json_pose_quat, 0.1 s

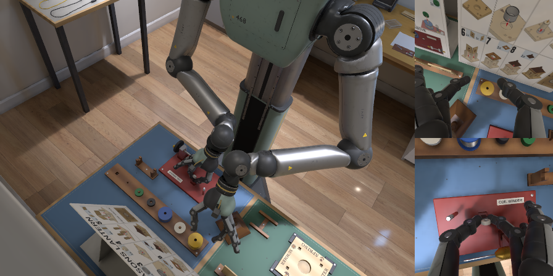R 382 28 852, 31 -15 -94, -2 -99 15, 8, tips 0 -12 144, 23 79 145, 0 13 147, -23 77 145. L 554 207 968, 61 11 -79, 24 -97 5, 49, tips 0 34 145, 23 -102 129, 0 -33 147, -23 -99 132. Base. Camera 849 352 1847, -51 -33 -79, -64 77 9
{"right": {"position": [0.382, 0.028, 0.852], "rotation": [0.077, 0.985, 0.003, 0.156], "gripper": 0.008, "thumb": [0.000, -0.012, 0.144], "index": [0.023, 0.079, 0.145], "middle": [0.000, 0.013, 0.147], "ring": [-0.023, 0.077, 0.145]}, "left": {"position": [0.554, 0.207, 0.968], "rotation": [0.014, -0.937, -0.124, -0.327], "gripper": 0.049, "thumb": [0.000, 0.034, 0.145], "index": [0.023, -0.102, 0.129], "middle": [0.000, -0.033, 0.147], "ring": [-0.023, -0.099, 0.132]}, "base": [0.000, 0.000, 0.000]}

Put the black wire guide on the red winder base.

{"right": {"position": [0.383, 0.028, 0.852], "gripper": 0.011, "thumb": [0.000, -0.015, 0.144], "middle": [0.000, 0.015, 0.146]}, "left": {"position": [0.551, 0.169, 0.933], "rotation": [0.027, -0.937, -0.225, -0.266], "gripper": 0.050, "thumb": [0.000, 0.035, 0.145], "index": [0.023, -0.103, 0.128], "ring": [-0.023, -0.103, 0.128]}}
